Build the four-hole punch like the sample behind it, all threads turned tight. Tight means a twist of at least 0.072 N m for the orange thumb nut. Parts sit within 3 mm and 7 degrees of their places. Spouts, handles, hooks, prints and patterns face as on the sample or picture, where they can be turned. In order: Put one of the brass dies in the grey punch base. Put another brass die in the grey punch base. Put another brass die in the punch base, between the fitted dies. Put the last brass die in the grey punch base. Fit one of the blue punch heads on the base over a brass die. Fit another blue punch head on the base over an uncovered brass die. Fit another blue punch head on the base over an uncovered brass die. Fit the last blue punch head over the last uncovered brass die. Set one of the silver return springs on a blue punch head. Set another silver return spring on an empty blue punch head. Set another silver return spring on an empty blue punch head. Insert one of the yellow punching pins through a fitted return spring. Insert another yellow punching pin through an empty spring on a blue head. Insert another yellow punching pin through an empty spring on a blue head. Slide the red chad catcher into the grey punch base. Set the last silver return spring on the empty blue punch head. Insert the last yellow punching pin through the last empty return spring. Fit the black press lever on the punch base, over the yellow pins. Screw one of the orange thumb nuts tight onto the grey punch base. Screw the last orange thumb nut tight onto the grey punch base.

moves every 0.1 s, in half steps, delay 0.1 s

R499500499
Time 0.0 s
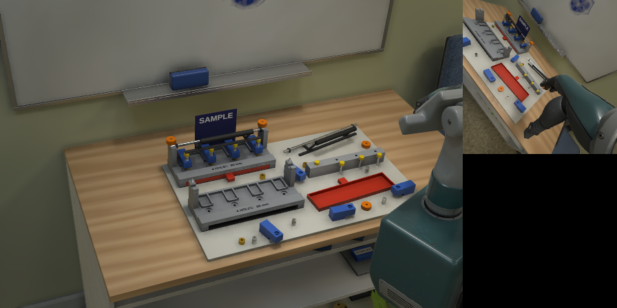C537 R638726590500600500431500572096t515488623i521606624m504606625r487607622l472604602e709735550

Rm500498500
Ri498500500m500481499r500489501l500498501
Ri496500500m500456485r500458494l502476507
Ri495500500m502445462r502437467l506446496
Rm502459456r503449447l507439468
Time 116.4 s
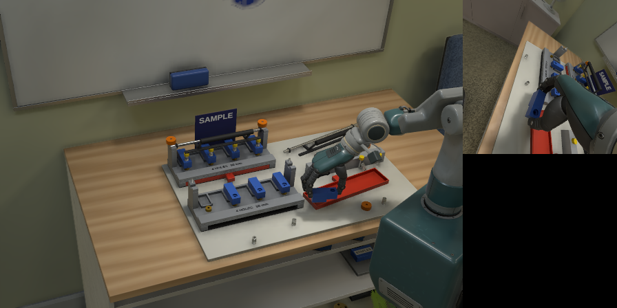C537 R569772579501600497400501495062t515508624i523585626m506585626r490541557l478542551e673711588

R395492498496552502500
R394490497494552503500
R392490498494552503500
R394490500497552503500
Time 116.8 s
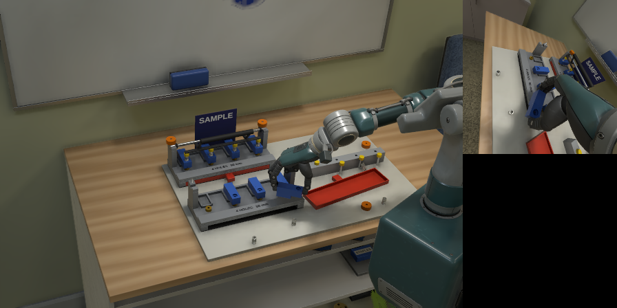C537 R546770579499600493405501532062t515508624i524585626m506585626r490542556l478542551e649707596

R395490498497552503500e375492499
R395490498496552504500e376490489
R395490498496552504500
R397492500496552504500
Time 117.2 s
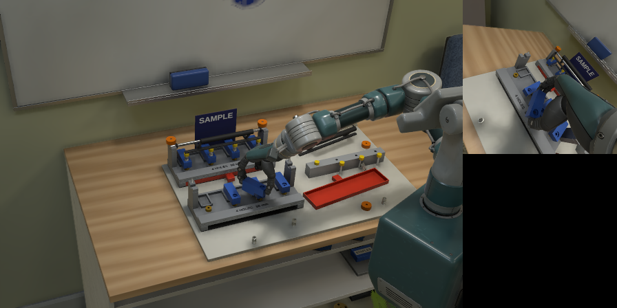C537 R523768580494599491424501565062t515508624i524585626m506585626r490542556l478542551e622705596

R398498498497552506500
R407512498499546504500
R423530497500538503500
R449540499500526503500e434524466
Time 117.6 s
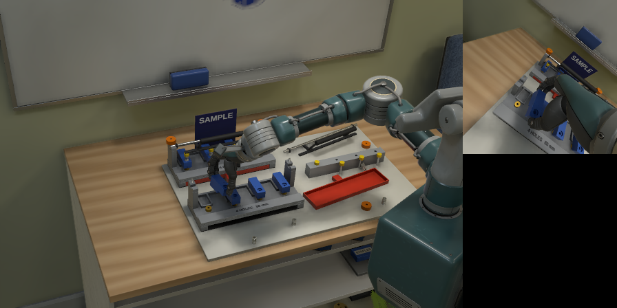C537 R504768580489599491449501586062t515508624i524585626m506585626r490542556l478542551e598708588

R477538498500514503500
R496524499
R501512499
R501504499
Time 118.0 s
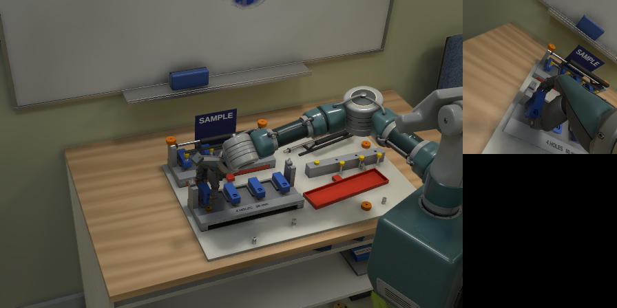C537 R494776580486599493464501593062t515508624i524585626m506585626r490542556l478542551e589712584

hold
hold
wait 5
R501500496
R503502497503500500500
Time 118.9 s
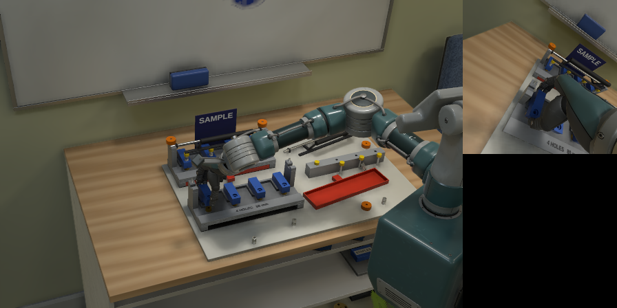C537 R494777580486599493464501593062t515508624i524585626m506585626r490542556l478542551e589712584

R503506497
R501504499
R501502501
R503500503
